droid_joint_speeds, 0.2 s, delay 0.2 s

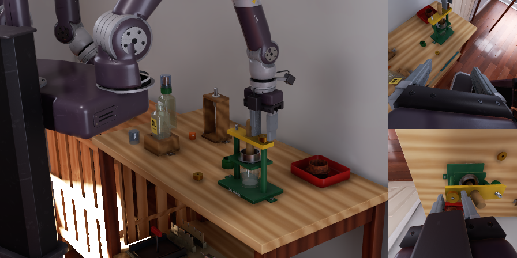R joints 24 36 36 87 1 20 168, 421 -346 187, 3 -1 -100, 21 98 0, 42. L joints -11 2 55 125 117 44 -8, 281 7 285, 17 -66 -73, -98 -18 -7, 94. Torso joints 941. Base. Camera -990 -1099 813, 77 53 -36, 56 -83 -3

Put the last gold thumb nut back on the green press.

[-0.30, -0.35, -0.01, 0.26, -0.02, 0.12, -1.38, 0.55, 0.01, 0.01, -0.01, -0.01, -0.01, 0.00, 0.01, 0.00, 0.000, 0.000, 0.000, 0.00]
